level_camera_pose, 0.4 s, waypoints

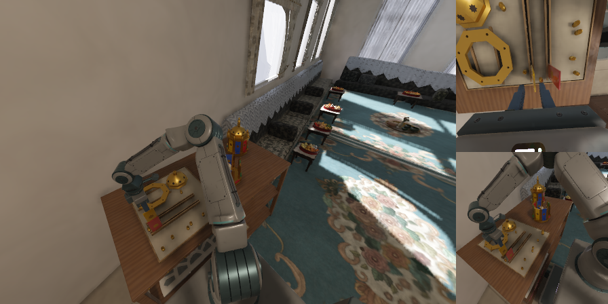R -379 642 406, 0 100 0, 67 0 -74, 30. Base. Camera 794, 1 61 79, 100 -1 0
R405660352500600500567500426030 B500500500

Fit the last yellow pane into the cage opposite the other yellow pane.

R406672352
